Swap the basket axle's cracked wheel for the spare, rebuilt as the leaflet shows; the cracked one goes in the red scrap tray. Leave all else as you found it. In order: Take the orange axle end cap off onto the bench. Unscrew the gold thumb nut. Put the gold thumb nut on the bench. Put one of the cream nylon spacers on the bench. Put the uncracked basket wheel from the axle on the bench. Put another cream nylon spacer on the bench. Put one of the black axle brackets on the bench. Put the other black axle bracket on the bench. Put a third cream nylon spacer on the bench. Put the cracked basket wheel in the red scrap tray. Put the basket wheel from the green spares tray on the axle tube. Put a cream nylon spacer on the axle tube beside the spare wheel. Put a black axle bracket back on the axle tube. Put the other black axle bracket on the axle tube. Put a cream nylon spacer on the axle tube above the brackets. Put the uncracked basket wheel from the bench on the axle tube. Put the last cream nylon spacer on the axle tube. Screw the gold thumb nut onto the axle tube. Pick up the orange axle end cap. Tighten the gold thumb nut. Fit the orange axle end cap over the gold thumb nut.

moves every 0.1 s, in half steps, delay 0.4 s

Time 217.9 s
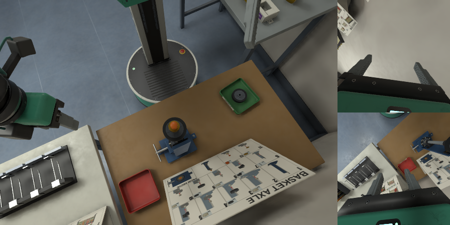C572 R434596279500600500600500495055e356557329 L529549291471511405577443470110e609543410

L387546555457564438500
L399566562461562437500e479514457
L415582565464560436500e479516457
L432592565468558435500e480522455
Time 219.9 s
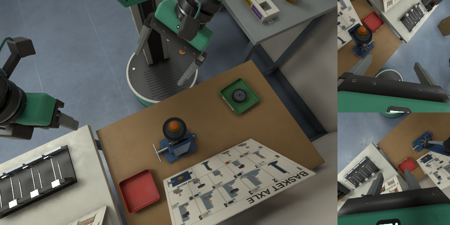C572 R434596279500600500600500495055e356557329 L489598310453582468419474552110e592572373

L529496479490490488500e493526491
L525496483491490490500e493528491
L524496487493492491500e494518494
L518498492496494494500e497512497
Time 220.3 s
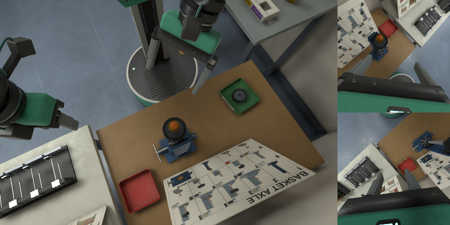C572 R434596279500600500600500495055e356557329 L496599303468585458413491548110e590579370

L512498496497496497500e497514497
L507496498
L504496501498498499500
hold
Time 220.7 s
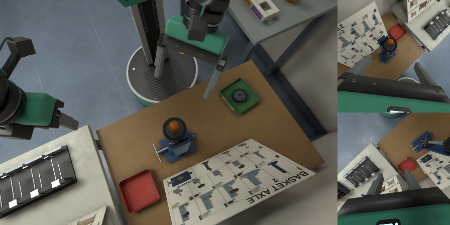C572 R434596279500600500600500495055e356557329 L501599300476584452410499543110e589583369

L501498504
hold
hold
hold
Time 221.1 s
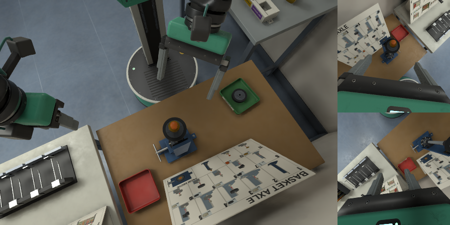C572 R434596279500600500600500495055e356557329 L502598299477584450409500542110e589584369

L502498505
hold
L502496505
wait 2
R501498503500546500500 L495512485500500500460
R501498503500592500500 L488526464500500500460
